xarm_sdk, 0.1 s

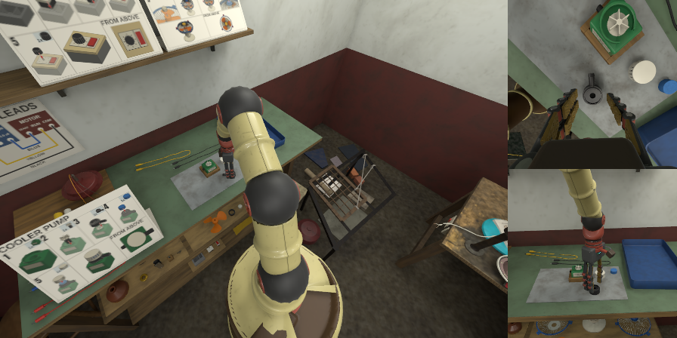R 553 -326 52, 0 0 -100, 63 -78 0, 62. Camera 26 128 926, 39 -49 -78, -78 -63 0
arm.set_servo_cartesian([552.7, -326.1, 52.2, 180.0, -0.3, 39.2])
arm.set_gripper_position(397)

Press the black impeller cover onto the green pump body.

arm.set_servo_cartesian([553.0, -326.0, 36.9, 179.9, -0.3, 39.2])
